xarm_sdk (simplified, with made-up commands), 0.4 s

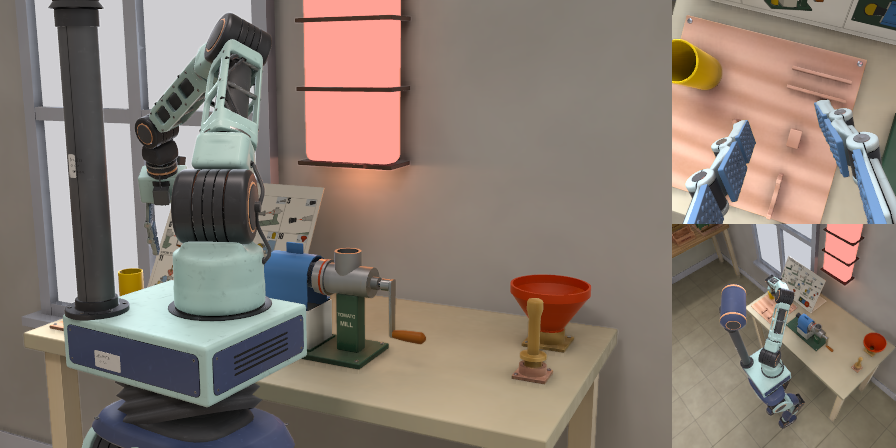R 449 504 171, 29 19 -94, 57 -82 0, 59. Base. Camera -849 -776 573, 82 54 -20, 55 -84 -1
arm.set_servo_cartesian([448.9, 504.0, 170.9, 179.8, -20.2, 34.6])
arm.set_gripper_position(365)
base.move(0.0, 0.0, 0.0)

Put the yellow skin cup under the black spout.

arm.set_servo_cartesian([449.0, 504.1, 170.7, 179.8, -20.2, 34.6])
base.move(19.3, 54.7, 0.0)
